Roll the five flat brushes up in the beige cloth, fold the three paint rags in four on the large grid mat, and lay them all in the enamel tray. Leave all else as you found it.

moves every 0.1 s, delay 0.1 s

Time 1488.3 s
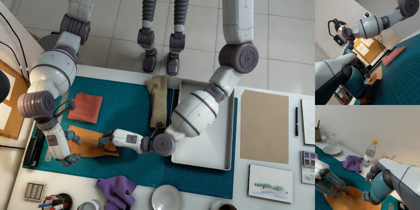C573 R421731276521598501503500400030t521533653i530583654m506583654e408724404 L446749283432573488573565478025t521464653i530419655m506419655e577705360

L499500495
L499500495500498500500
L498501495500497501500
hold
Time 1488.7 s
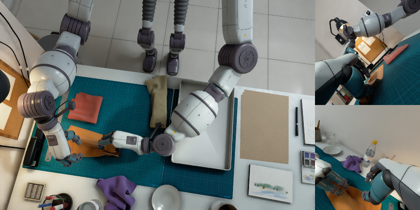C573 R421731276521598501503500400030t521533653i530583654m506583654e408724405 L446749281432572486573565481025t521465653i530419655m506419654e577705360

hold
L500499499
hold
hold
L500500503i500501500
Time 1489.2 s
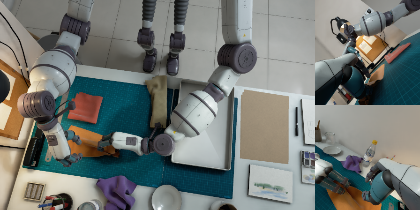C573 R421731276521598501503500400030t521533653i530583654m506583654e408724405 L445749280432571484573566482025t521465653i530419655m506419654e576706360

L501500505500500499500t500499500m500501500
L502501506t500498500i500502500
L502500506500500499500t500500501
L501502507t500499500
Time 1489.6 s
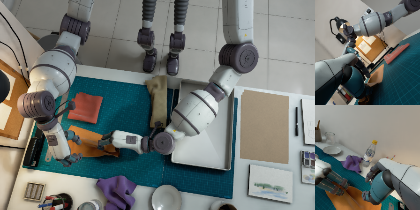C573 R421731276521598501503500400030t521533653i530583654m506583654e408724405 L446749281432572484574565482024t521464653i530420655m506420654e578706361

L501501506500500499500t500495499i500504499m500502499
L501501506t500499500i500501500m500501500
L502500505t500497500i500502500m500501500
L503501505t500501501i500500501
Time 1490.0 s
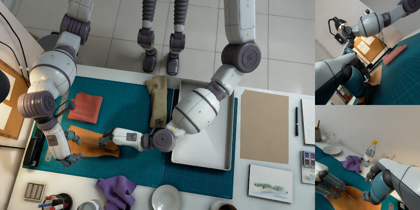C573 R421731276521598501503500400030t521533653i530583654m506583654e408724405 L446749284433573484575564482019t521461653i530423654m506421654e580706361

L503500505t500499500i500501500
L502500505t500495499i500503499m500502500
L502501505t500497500i500502500m500503500
L502501504t500499500i500501500m499500500
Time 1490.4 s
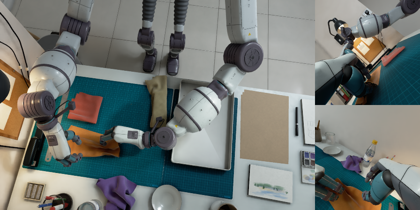C573 R421731276521598501503500400030t521533653i530583654m506583654e408724405 L447750286433573484575564482017t521460653i530424654m506421654e583706362

L502501502t500497499i500503499m500501499
L502501501t500499500i500502500m500503500
Li500500501m501500500
L502501501t500498500i500501500m500501500
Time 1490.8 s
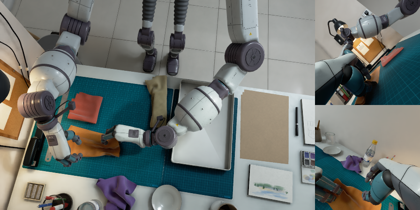C573 R421731276521598501503500400030t521533653i530583654m506583654e408724405 L448750287433573484574564482011t522457652i530427654m506424654e584707363

L502502501t500499500i500502500m500501500
Lt500497500i500504500m500504500
L502501500t500497500i500504500
L502501500t500497500i500505500m500504500
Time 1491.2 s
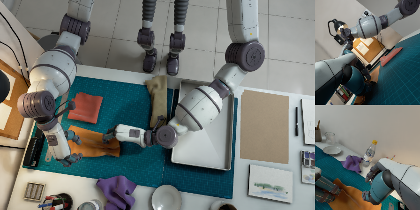C573 R421731276521598501503500400030t521533653i530583654m506583654e408724405 L449751288433573484574564482009t522456653i530428654m506425654e585707363

L502502501t500497500i500505500m500504500
Lt500497500i500505500m500504500
Lt500497500i500506499m500504500
Lt500496500i500507499m500504500
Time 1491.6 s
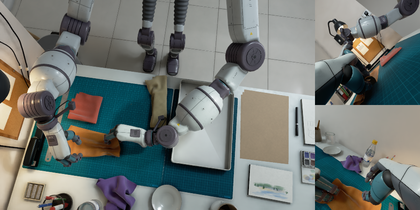C573 R421731276521598501503500400030t521533653i530583654m506583654e408724405 L449751288433573484574564482001t522453653i530433655m506431654e585707363

Lt500494500i500506499m500504500
Lt500499499i500502499m500505500
Lm500505500
Lt500494499i500504499m500499500
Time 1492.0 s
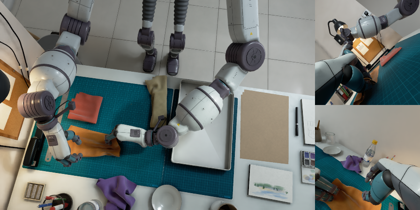C573 R421731276521598501503500400030t521533653i530583654m506583654e408724405 L449751288433573484574564482000t521454655i530435656m506435654e585707363

Lt501488497i500505498m500499499
Lt501485497i499507498m500500499
hold
hold
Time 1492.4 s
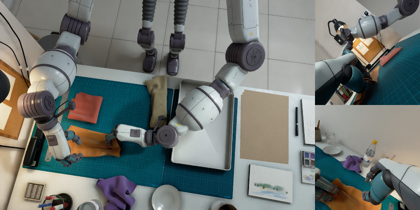C573 R421731276521598501503500400030t521533653i530583654m506583654e408724405 L449751288433573484574564482000t521453654i530435656m506436654e585707363

hold
hold
R500499509499500500500 L501500501
R501498519498499500500 L501500503500500499500
R501497525497499501500 L501500504
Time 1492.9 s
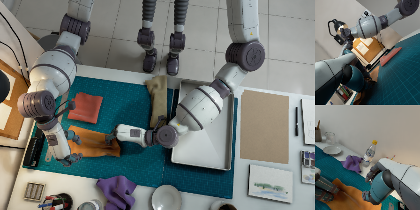C573 R421731276521598501503500400030t521533653i530584654m506583654e408725406 L449751288433573484574564482000t520453654i530434656m506436654e585707363

R500496524497498501500 L501499505500501499500
R500497523497498500500 L501500504500501498500
R501498523497499500500 L501500503
R501498523497499500500 L500500503
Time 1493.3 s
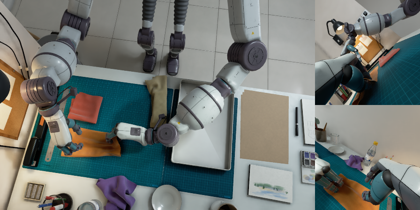C573 R421730285520598497505496400030t521533653i530583654m506583654e406730415 L450751290434574485575563482000t520453654i530434656m506436654e587706363

R500497524498499500500 L501500504500500499500
R499498529497499500500 L501499504501501499500
R499500534497499500500 L501499503501501499500
R498501537497498500500
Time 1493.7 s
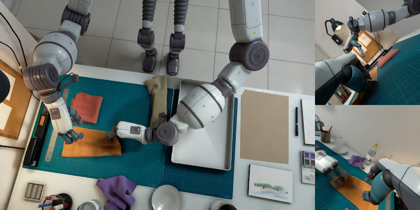C573 R422729295519598492506491401030t521533653i530584654m506583654e404734425 L450751291436575485576562482000t520453654i530434656m506436654e588705363

R497500537497499500500e496512537 L500499502500500499500
R497501538496499500500e498512539 L501499502
R499501537496499500500e498510539 L501499502500501498500
R498500534497499500500e497507535 L500496501500501498500
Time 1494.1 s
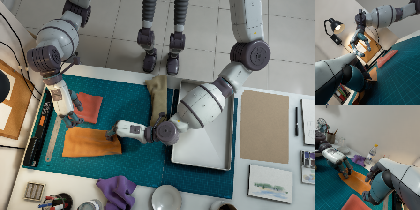C573 R421729310519597487507485401030t521533653i530583654m506583654e402740441 L450751292436576486577561482000t520453654i530434656m506436654e589705363

R498500530498499500500e498505531 L497493500500500498500
R497501529498499500500 L497494500500500497500
R498501528498499500500 L497492499499500497500
R498501528498499499500 L497491498499500497500
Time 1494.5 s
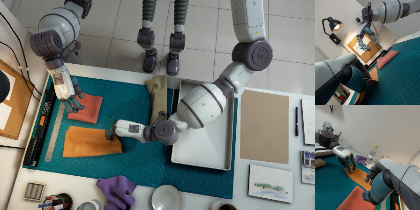C573 R420729325519596481509480402030t521533653i530583654m506583654e401742456 L450749292439578486579558481000t520453654i530434656m506436654e589701360

R499501528497499499500 L497492499499500497500
R498500528 L497492499499500497500
R498500527498500500500e504503531 L497493500500500497500
R499500525497499500500e505502529 L495492499500500496500
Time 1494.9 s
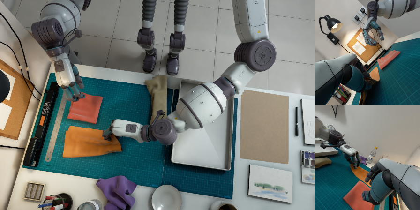C573 R419729337519596478509476403030t521533653i530583654m506583654e401743469 L449746292443580485581555480000t520453654i530434656m506436654e590697357

R499501522e505501527 L494491499500501495500
R499501521498499499500e503500525 L494491499499501495500
R499501520498499499500e503499525 L494491498499500495500
R499501521498499499500e503499526 L494492499500500495500
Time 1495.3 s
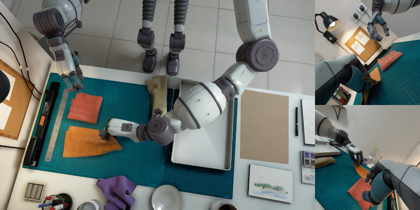C573 R418729346520595474510472405030t521533653i530584654m506583654e403744481 L447742291447584485584549480000t520453654i530435656m506436654e589690353

R499499519498499500500e504498523 L494490499500501496500
R499501513e503499515 L497495500500501497500
Re501500506
R500500500
